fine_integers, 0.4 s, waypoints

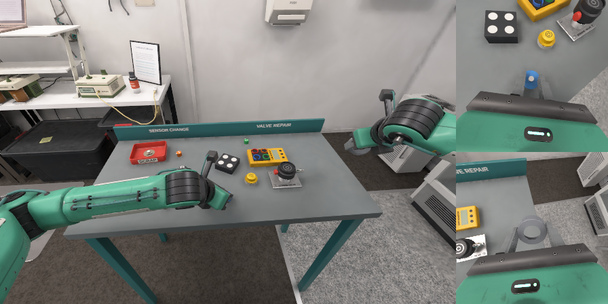R 600 -409 152, 63 -18 -75, -3 -98 21, 59. L 524 1 23, 52 -43 -74, -64 -77 0, 26. Camera 140 -3 510, 77 -1 -64, -1 -100 0
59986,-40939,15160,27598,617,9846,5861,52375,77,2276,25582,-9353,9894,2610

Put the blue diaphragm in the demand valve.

59968,-40916,15187,27595,619,9851,4864,52639,-74,1928,25572,-9341,9937,2610
